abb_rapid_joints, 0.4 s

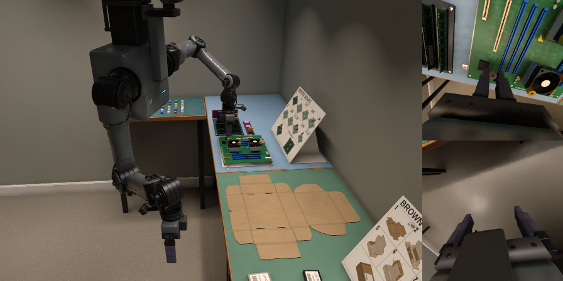R joints -3 -5 39 121 -5 -115 -48, 313 -447 99, 0 0 -100, 24 -97 0, 94. L joints 81 93 -115 118 -59 -15 -44, 266 476 71, 0 0 -100, 43 -90 0, 18. Torso joints 497. Base. Camera 673 -1230 897, -25 86 -45, 96 28 -1
T_ROB_R: MoveAbsJ [-2.8,-5.1,38.7,121.1,-5.4,-115.5,-48.0], vmax, fine, tool0;
T_ROB_R: g_MoveTo 94.0;
T_ROB_L: MoveAbsJ [80.6,93.0,-114.9,117.8,-58.5,-15.0,-44.0], vmax, fine, tool0;
T_ROB_L: g_MoveTo 18.4;
Set_torso [497.1];
Set_base [0.0,0.0,0.0];

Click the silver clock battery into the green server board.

T_ROB_R: MoveAbsJ [-2.8,-5.2,38.8,121.1,-5.4,-115.5,-48.0], vmax, fine, tool0;
T_ROB_L: MoveAbsJ [76.9,90.9,-117.6,120.1,-53.0,-18.9,-41.8], vmax, fine, tool0;
T_ROB_L: g_MoveTo 13.5;
